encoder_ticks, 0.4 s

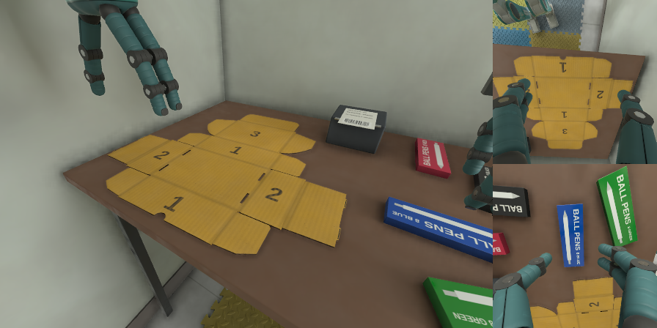R joints 74 61 -66 102 83 -86 -104, 463 -221 883, -1 -1 -100, -94 34 1, 69, tips 0 -44 146, 12 43 146, -12 43 146. L joints 79 69 -60 108 92 -93 -51, 443 243 970, -1 0 -100, 29 96 0, 126, tips 0 75 145, 12 -74 147, -12 -74 147. Torso joints 477. Base. Head 13 34. Camera 194 20 1049, 81 19 -56, 23 -97 0
2894,2740,1294,3204,2996,1075,861,69,0,-44,146,12,43,146,-12,43,146,2947,2836,1361,3282,3094,995,1473,126,0,75,145,12,-74,147,-12,-74,147,477,0,0,2048,2196,2434

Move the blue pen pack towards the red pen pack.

2852,2724,1257,3178,2947,1140,850,70,0,-44,146,12,43,147,-12,43,147,2947,2836,1361,3282,3094,995,1473,126,0,75,145,12,-74,147,-12,-74,147,477,0,0,2048,2196,2434
